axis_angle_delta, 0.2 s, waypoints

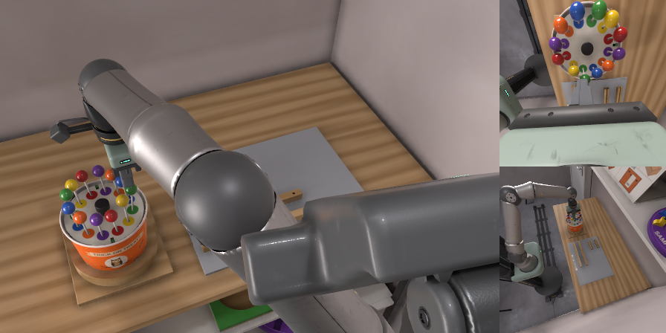R 523 239 236, 0 0 -100, 100 0 0, 0. Camera -118 286 944, 61 -28 -74, -39 -92 3

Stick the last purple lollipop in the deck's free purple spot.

position: 0.0 0.0 0.0; gripper: 0.0
